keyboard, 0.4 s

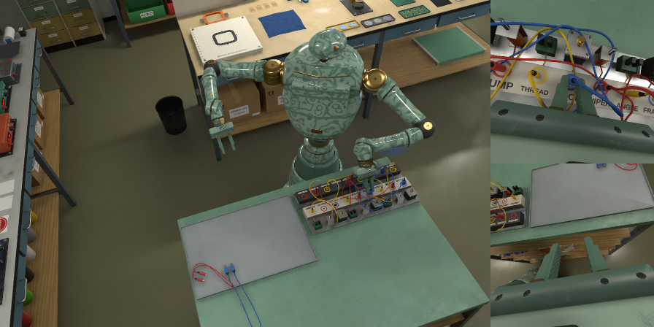R -209 1399 1255, 25 71 -66, -93 0 -36, 40. L 439 1572 1105, 15 82 -55, -96 -1 -28, 14. Base. Camera 1640, -7 77 64, 100 9 0

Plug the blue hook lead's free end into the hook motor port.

L> f11 i1 x14
